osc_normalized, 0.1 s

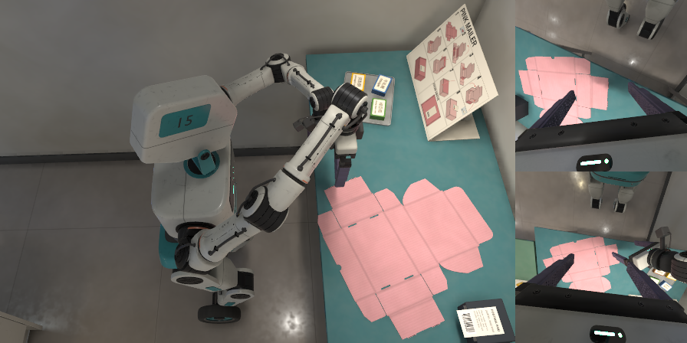R 440 -28 1291, 0 0 -100, 0 100 0, 128. L 441 100 1040, 8 -31 -95, -49 81 -31, 128. Base. Camera 275 -613 2329, -4 47 -88, 100 -1 -5

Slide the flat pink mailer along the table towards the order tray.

[0.000, 0.000, 0.000, 0.000, 0.000, 0.000, -1.00, -0.003, -0.013, -0.012, 0.010, 0.001, -0.005, -1.00, 0.000, 0.000, 0.000]
